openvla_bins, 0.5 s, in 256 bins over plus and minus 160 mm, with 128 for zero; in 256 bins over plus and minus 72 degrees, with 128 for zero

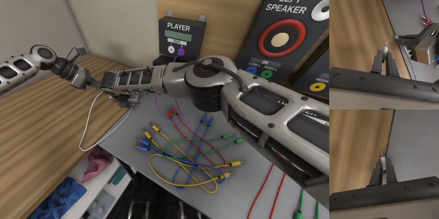R -148 -32 593, 5 23 97, 99 9 -8, 10. L -258 -92 552, 61 35 71, 48 55 -68, 10. Base. Head 0 49. Camera 1243, 0 -66 -75

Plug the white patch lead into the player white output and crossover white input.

158 77 84 130 127 148 0 164 121 137 125 127 116 0 128 128 128 128 128
